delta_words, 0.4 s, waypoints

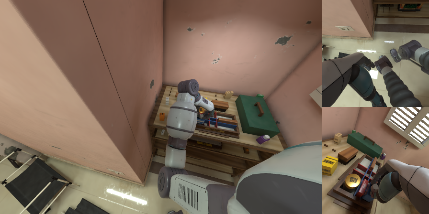R 263 592 454, 3 100 1, 96 -3 -27, 14, tips 22 41 153, 34 75 155, 9 76 154. L -126 803 -151, 32 63 -71, 25 -78 -58, 119, tips 21 14 152, 30 -130 154, 6 -130 154. Base. Camera 1476, 0 75 66, 100 0 0

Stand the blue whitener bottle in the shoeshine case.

R down 8 tipaway 0 close 14t501514496i499492498m500494498 L right 0m500500500 B500500500
